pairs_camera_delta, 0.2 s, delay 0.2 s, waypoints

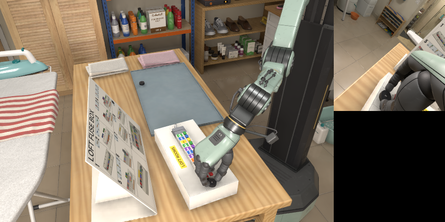R 132 200 822, 2 82 57, -90 26 -34, 8, tips 19 36 148, 21 75 149, 8 53 85, -13 49 75. Base. Camera 735, -5 -81 -59

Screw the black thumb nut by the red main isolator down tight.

position x=+1 y=+2 z=+1 rotation rx=+0.7 ry=+18.4 rz=+12.9 grip=-8 thumb thumb_x=+3 thumb_y=+7 thumb_z=-1 index index_x=+0 index_y=-6 index_z=-1 middle middle_x=+0 middle_y=+0 middle_z=+0 ring ring_x=+0 ring_y=+0 ring_z=+0 | base forward=+0 left=+0 turn_left=-0.1
